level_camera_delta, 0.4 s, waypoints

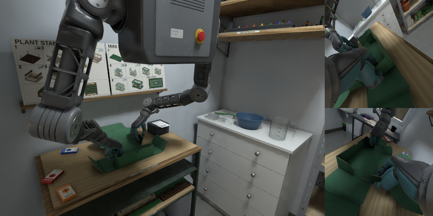R -126 503 1024, 11 98 -14, -79 0 -62, 17, tips 15 31 124, 21 63 125, 4 63 125, -12 63 122. L -233 530 817, -5 100 6, -78 0 -62, 0, tips 19 -37 106, 19 -51 108, 7 -45 63, -10 -43 56. Base. Camera 1446, 1 29 96, 100 -2 0

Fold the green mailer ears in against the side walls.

R500502500500500500493t500503500i500496500m500496501r500495500 L500504498501500500500t501481488i504519484m500500500r500501500 B500500500
